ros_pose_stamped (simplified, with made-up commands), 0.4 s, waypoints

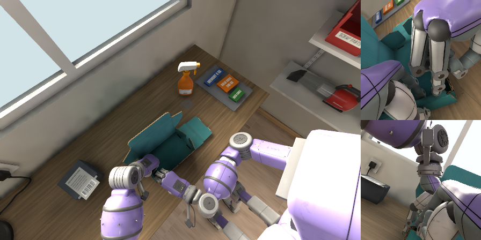R 448 226 873, 62 29 -73, 72 14 68, 0, tips 21 44 80, 17 50 125, 6 43 75, -10 40 66. L 497 231 834, -3 21 -98, -23 95 21, 0, tips 16 -33 123, 21 -52 124, 7 -45 62, -10 -43 56. Base. Camera 359 191 1577, 30 -27 -92, -64 -77 1
right_pose: {position: {x: 0.4476, y: 0.2260, z: 0.8731}, orientation: {x: 0.567, y: 0.736, z: 0.326, w: 0.172}}
right_gripper: {position: 0.0000}
right_thumb: {thumb_x: 0.0207, thumb_y: 0.0440, thumb_z: 0.0803}
right_index: {index_x: 0.0167, index_y: 0.0503, index_z: 0.1253}
right_middle: {middle_x: 0.0059, middle_y: 0.0432, middle_z: 0.0745}
right_ring: {ring_x: -0.0098, ring_y: 0.0403, ring_z: 0.0662}
left_pose: {position: {x: 0.4967, y: 0.2313, z: 0.8336}, orientation: {x: 0.115, y: -0.988, z: -0.106, w: 0.003}}
left_gripper: {position: 0.0001}
left_thumb: {thumb_x: 0.0159, thumb_y: -0.0333, thumb_z: 0.1234}
left_index: {index_x: 0.0215, index_y: -0.0517, index_z: 0.1238}
left_middle: {middle_x: 0.0066, middle_y: -0.0451, middle_z: 0.0621}
left_ring: {ring_x: -0.0101, ring_y: -0.0428, ring_z: 0.0560}
base: {forward: 0.0000, left: 0.0000, turn_left: 0.000}

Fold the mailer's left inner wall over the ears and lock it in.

right_pose: {position: {x: 0.4496, y: 0.2273, z: 0.8620}, orientation: {x: 0.568, y: 0.740, z: 0.317, w: 0.170}}
right_thumb: {thumb_x: 0.0214, thumb_y: 0.0438, thumb_z: 0.0804}
right_index: {index_x: 0.0187, index_y: 0.0387, index_z: 0.1214}
right_middle: {middle_x: 0.0059, middle_y: 0.0432, middle_z: 0.0744}
right_ring: {ring_x: -0.0099, ring_y: 0.0404, ring_z: 0.0664}
left_pose: {position: {x: 0.4951, y: 0.2295, z: 0.8280}, orientation: {x: 0.113, y: -0.988, z: -0.105, w: 0.007}}
left_gripper: {position: 0.0000}
left_thumb: {thumb_x: 0.0206, thumb_y: -0.0481, thumb_z: 0.1194}
left_index: {index_x: 0.0172, index_y: -0.0483, index_z: 0.1224}
left_middle: {middle_x: 0.0065, middle_y: -0.0451, middle_z: 0.0633}
left_ring: {ring_x: -0.0101, ring_y: -0.0430, ring_z: 0.0566}
